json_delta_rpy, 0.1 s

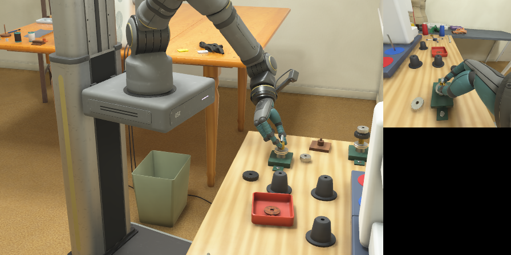R 482 -87 50, 63 -13 -77, -21 -98 0, 4, tips 14 26 104, 14 47 106, 5 38 53. Base. Camera 842 -1147 544, -45 80 -38, 87 49 0

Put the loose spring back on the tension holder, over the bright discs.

{"arm": {"grip": 0.06, "thumb": {"thumb_x": 0.0, "thumb_y": -2.5, "thumb_z": 0.5}, "index": {"index_x": -0.1, "index_y": 2.4, "index_z": 0.7}}}
